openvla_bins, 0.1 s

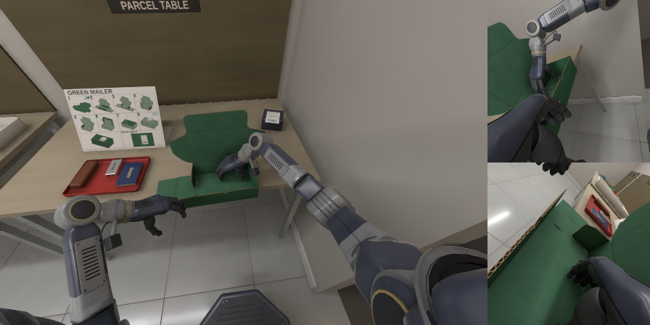R -54 67 774, -1 60 80, -100 3 -4, 76, tips 15 1 124, 21 93 125, 3 91 125, -12 92 122, -27 93 107. L -235 195 561, 18 69 70, -73 57 -38, 70, tips 15 -4 124, 21 -89 126, 4 -90 125, -12 -90 121, -28 -91 108. Base. Head -6 47. Camera 1449, 0 -68 -73

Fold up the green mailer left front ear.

128 128 128 128 128 128 193 128 128 128 128 128 128 128 128 128 128 128 128 128 128 128 126 135 138 128 128 128 187 128 128 128 128 128 128 128 128 128 128 128 128 128 128 128 128 128 128 128 128
